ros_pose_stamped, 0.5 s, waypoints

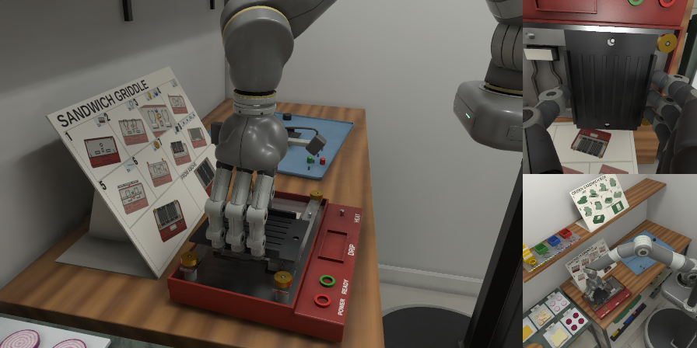R 534 447 967, 0 0 -100, 7 100 0, 109, tips 0 -69 176, 30 64 178, 0 64 178, -30 64 178. Base. Camera 403 980 1301, 20 -89 -42, -97 -23 3
pose: {position: {x: 0.5339, y: 0.4465, z: 0.9673}, orientation: {x: -0.036, y: -0.999, z: 0.000, w: 0.001}}
gripper: {position: 0.1092}
thumb: {thumb_x: 0.0000, thumb_y: -0.0686, thumb_z: 0.1758}
index: {index_x: 0.0303, index_y: 0.0638, index_z: 0.1779}
middle: {middle_x: 0.0000, middle_y: 0.0639, middle_z: 0.1778}
ring: {ring_x: -0.0303, ring_y: 0.0642, ring_z: 0.1782}
base: {forward: 0.0000, left: 0.0000, turn_left: 0.000}

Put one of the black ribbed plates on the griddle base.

pose: {position: {x: 0.5336, y: 0.4482, z: 0.9644}, orientation: {x: -0.036, y: -0.999, z: -0.002, w: -0.002}}
gripper: {position: 0.0945}
thumb: {thumb_x: 0.0000, thumb_y: -0.0441, thumb_z: 0.1757}
index: {index_x: 0.0303, index_y: 0.0518, index_z: 0.1781}
middle: {middle_x: 0.0000, middle_y: 0.0498, middle_z: 0.1780}
ring: {ring_x: -0.0303, ring_y: 0.0522, ring_z: 0.1784}
